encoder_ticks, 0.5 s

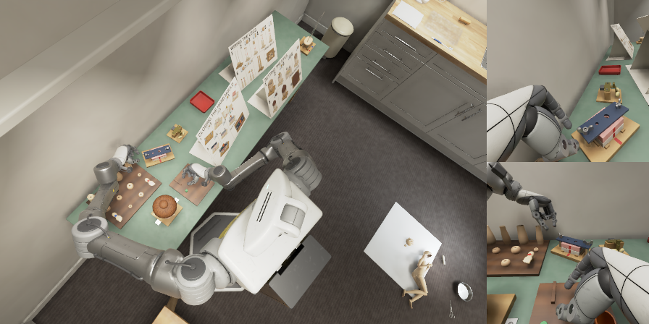R joints 22 39 -82 107 -25 -51 127, 453 -23 826, 9 55 -83, 99 -13 2, 15, tips 15 28 134, 16 73 136, 7 47 81, -11 43 71. L joints 61 38 -104 63 9 16 97, 700 86 866, -14 -39 -91, -79 59 -13, 9, tips 16 -32 134, 17 -69 135, 7 -47 80, -11 -43 72. Torso joints 866. Base. Camera 147 204 2151, 12 -37 -92, -69 -70 19
2300,2487,1110,3271,1769,1470,3491,15,15,28,134,16,73,136,7,47,81,-11,43,71,2745,2476,868,2761,2152,2231,3155,9,16,-32,134,17,-69,135,7,-47,80,-11,-43,72,866,0,0,2048

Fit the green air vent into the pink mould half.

2273,2505,1086,3283,1724,1516,3486,15,15,28,134,16,73,136,7,47,81,-11,43,71,2703,2510,916,2822,2251,2140,3288,10,16,-32,134,16,-69,135,7,-47,80,-11,-43,72,865,0,0,2048
